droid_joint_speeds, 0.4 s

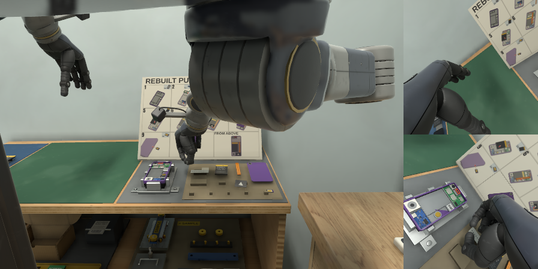R joints 42 84 -101 105 53 -54 51, 496 -84 54, 0 0 -100, 90 43 0, 2, tips 18 34 107, 18 60 108, 6 43 73, -10 40 65, -21 39 60. L joints 52 99 -64 107 76 -91 53, 489 190 271, 0 0 -100, -100 0 0, 96, tips 15 12 123, 21 -106 124, 4 -106 125, -13 -107 122, -28 -104 102. Torso joints 580. Base. Camera -192 -174 362, 95 6 -31, 5 -100 -3

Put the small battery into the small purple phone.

[0.16, 0.12, -0.07, -0.09, 0.45, 0.39, -0.71, 0.98, 0.000, 0.000, 0.000, 0.000, 0.000, 0.000, 0.000, 0.002, 0.004, 0.000, 0.000, 0.000, 0.000, 0.000, 0.000, 0.00, 0.00, 0.00, 0.00, 0.00, 0.00, 0.00, 0.00, 0.000, 0.000, 0.000, 0.000, 0.000, 0.000, 0.000, 0.000, 0.000, 0.000, 0.000, 0.000, 0.000, 0.000, 0.000, 0.001, 0.000, 0.000, 0.000]
